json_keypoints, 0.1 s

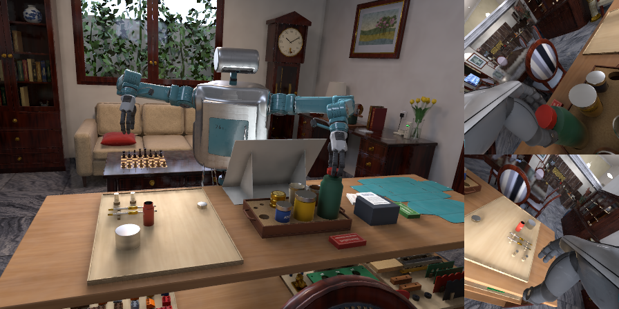R 468 -360 1093, 0 0 -100, 98 18 0, 67, tips 16 6 124, 24 87 125, 7 88 126. L 554 461 1035, 0 0 -100, -99 -14 0, 54, tips 15 -12 124, 24 -81 125, 6 -82 125. Base. Camera 1709 270 1391, -95 -15 -28, -17 98 6
{"right": {"points": [468.6, -360.1, 1213.5, 425.6, -367.5, 1093.6, 510.9, -352.4, 1093.3], "thumb": [15.5, 5.9, 124.4], "index": [23.9, 87.3, 125.3], "middle": [6.6, 87.8, 125.8]}, "left": {"points": [554.3, 461.8, 1155.4, 517.1, 456.4, 1035.6, 590.5, 466.4, 1035.2], "thumb": [15.0, -12.3, 124.3], "index": [24.2, -80.8, 125.3], "middle": [6.0, -82.0, 125.0]}, "base": [0.0, 0.0, 0.000]}

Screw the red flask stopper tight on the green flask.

{"right": {"points": [468.9, -360.1, 1213.1, 425.6, -367.6, 1093.2, 511.4, -352.3, 1092.9], "thumb": [15.6, 5.0, 124.4], "index": [23.8, 86.8, 125.3], "middle": [6.6, 88.0, 125.8]}, "left": {"points": [555.8, 462.6, 1155.3, 524.9, 441.1, 1035.5, 586.2, 482.9, 1035.1], "thumb": [14.8, -12.5, 124.3], "index": [24.2, -80.6, 125.3], "middle": [6.0, -82.3, 125.0]}}
